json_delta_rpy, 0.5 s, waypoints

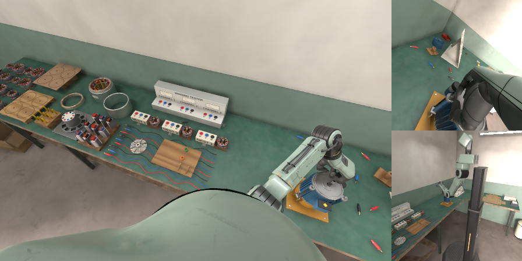R 570 -431 184, -1 -4 -100, -17 -98 4, 5, tips 22 39 128, 24 74 130, 8 52 88, -14 48 79. Base. Head 19 54. Camera 99 24 923, 55 19 -81, 33 -94 0

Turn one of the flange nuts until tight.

{"arm": {"position": {"x": 7.3, "y": -1.9, "z": -1.2}, "rotation": {"roll": 0.0, "pitch": 0.1, "yaw": 9.9}, "thumb": {"thumb_x": 0.2, "thumb_y": 0.3, "thumb_z": 0.0}, "index": {"index_x": 0.0, "index_y": -0.2, "index_z": 0.0}, "middle": {"middle_x": 0.0, "middle_y": 0.1, "middle_z": 0.3}, "ring": {"ring_x": 0.0, "ring_y": 0.0, "ring_z": 0.2}}, "base": {"forward": 0.2, "left": 0.0, "turn_left": 0.0}, "head": {"pan": -0.2, "tilt": 0.0}}
